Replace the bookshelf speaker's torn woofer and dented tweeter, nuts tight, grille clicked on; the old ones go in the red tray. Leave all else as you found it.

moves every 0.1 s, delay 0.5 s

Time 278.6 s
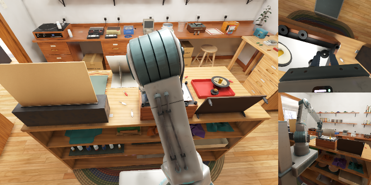C545 R511644384499600500405500469029e504534312 E497545

hold
R501500499499499500513
hold
hold
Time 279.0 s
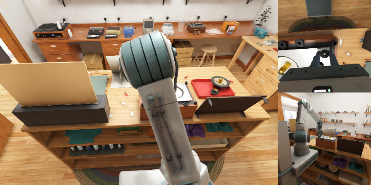C545 R511644384500600500400500494029e501535312 E497545

hold
R500500500500487500500
R500500500501464500500
R500500500501445500500
R501500500500438500500
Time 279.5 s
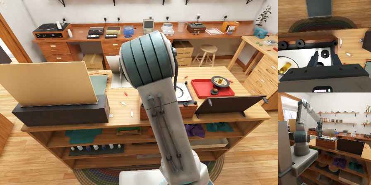C545 R511644383500600500400500493042e500535312 E497545

R500500500500437499500
R500500500500437500500
R500499500500437500500
R501500500500437500500
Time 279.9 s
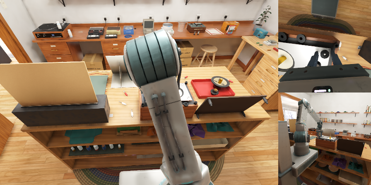C545 R511644383500600500407500463042e503535312 E497545

R500500500501437499500
R500500499501437500500
R500499500500437500500
R500500500500437499500
